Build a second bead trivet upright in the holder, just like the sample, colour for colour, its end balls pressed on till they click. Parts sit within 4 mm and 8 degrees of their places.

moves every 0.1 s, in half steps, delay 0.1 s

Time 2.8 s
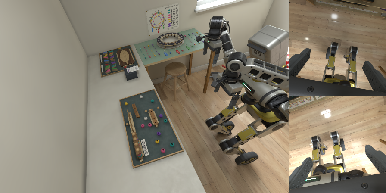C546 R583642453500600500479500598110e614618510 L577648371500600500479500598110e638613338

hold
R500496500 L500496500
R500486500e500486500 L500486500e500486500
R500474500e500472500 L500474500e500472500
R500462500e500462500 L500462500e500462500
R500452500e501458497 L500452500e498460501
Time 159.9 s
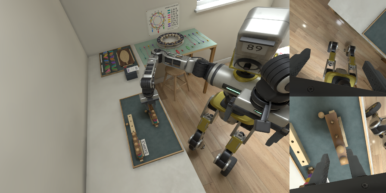C546 R482685398500600500598500519036e501634468 L563610307500600500432500574110e632576309

R438492491500562500500
R426498490500564500500e484482465
R420500489500564500500
R417502489501564502500
R417518489501564502500
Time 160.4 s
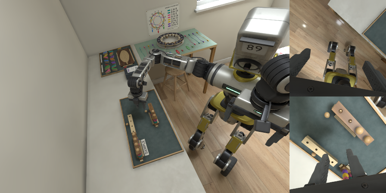C546 R465681396501600500593499464036e498630460 L563611307500600500432500573110e632576309

R417534489501564502500
R421564491500564500500
R426590490498562501500
R436606491499560503500
R447606493501556502500
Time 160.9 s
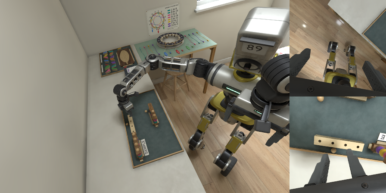C546 R444694393501600500557499418036e492633446 L563611307500600500432500574110e632576309

R463584496501542502500
R479556497499526503500
R490526500499512503500
hold
hold
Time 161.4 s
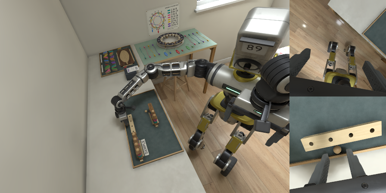C546 R435712392500600500527500404036e490641436 L563611307500600500432500574110e632576309

hold
hold
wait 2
R500516500
R498532501
R500538500
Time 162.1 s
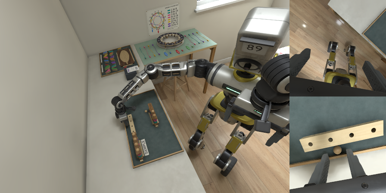C546 R435713392500600500527500404036e490641436 L563610307500600500432500574110e632576309

R500534500
R500524500
R500516500
hold
R500502500
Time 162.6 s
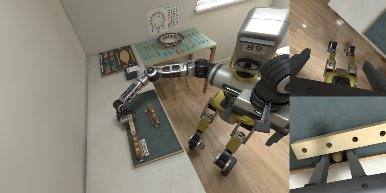C546 R435721392500600500527500404036e490645434 L563611307500600500432500574110e632576309

R500500500500500500473
hold
hold
hold
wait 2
R500484500
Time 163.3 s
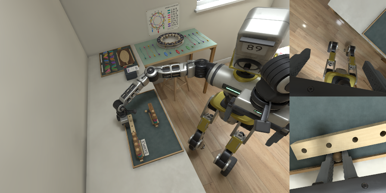C546 R435721392500600500527500404019e490645434 L563611307500600500432500574110e632576309

R500462500
R501432502500498500500e500464517
R507408503500492500500e504452524
R515394504500480500500
R527396508501466497500
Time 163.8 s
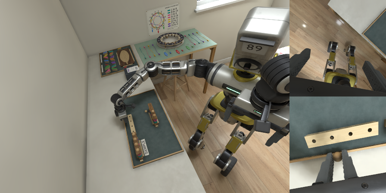C546 R436705392499600500531500405019e490638437 L563611307500600500432500573110e632576309

R542412512501452497500
R555438516500444500500
R564466519500440500500
R571488522502438499500
R575498521502438499500
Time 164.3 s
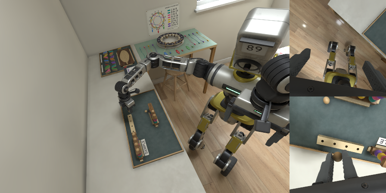C546 R449688396499600500572500430019e494631451 L563611307500600500432500574110e632576309

R576502523501440497500
R575500521499440498500
R575502521499438498500
R572502521501438497500
R567502520502440499500
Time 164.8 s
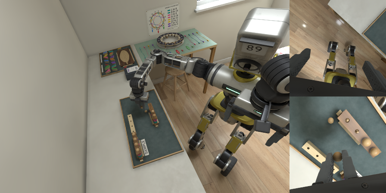C546 R470688402500600500598500480019e500635466 L563611307500600500432500574110e632576309

R557500517502444499500
R546502515499448498500
R531510510499462498500
R518518505500476500500
R508514502502490499500
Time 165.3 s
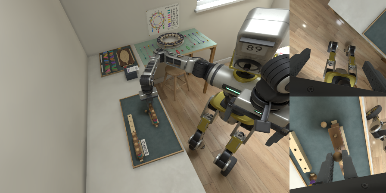C546 R482688406500600500597500523019e506638474 L563611307500600500432500574110e632576309

hold
hold
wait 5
R499502498
R501508497
R501512497500498500500
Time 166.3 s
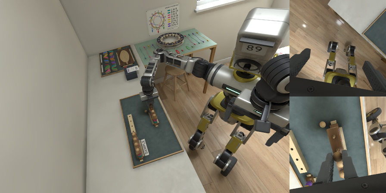C546 R482691406500600500596500527019e506638474 L563611307500600500432500574110e632576310

R499512498
R500510500
R500510500e503494501
R500512500
R500512500
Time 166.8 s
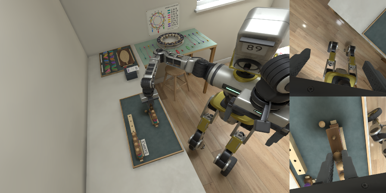C546 R482693405500600500596500528019e505638474 L563610307500600500432500574110e632576309

R500512500
R500510500
R500512500
R501516502
R501518502
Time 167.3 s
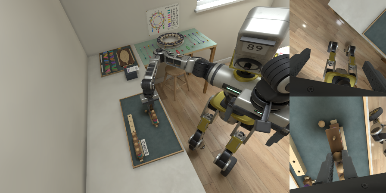C546 R482696405500600500596500528019e505638474 L563610307500600500432500573110e632576309

R499520503
R499522503
hold
hold
hold
R502506503
